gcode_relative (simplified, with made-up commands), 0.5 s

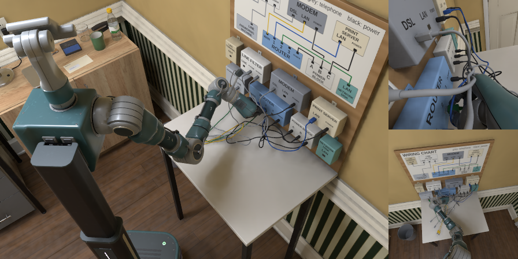R 447 -606 120, 42 -65 -63, -87 -49 -7, 0, tips 6 43 121, 15 64 127, 6 45 63, -10 43 56, -22 42 51. Base. Camera -626 -486 1248, 64 11 -76, 8 -99 -8

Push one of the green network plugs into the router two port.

G91 G1 X-7.7 Y2.8 Z1.2
M100 (thumb) -0.2 -3.3 3.3
M100 (index) -0.1 1.9 2.7
M100 (base) 0.2 -0.1 0.1
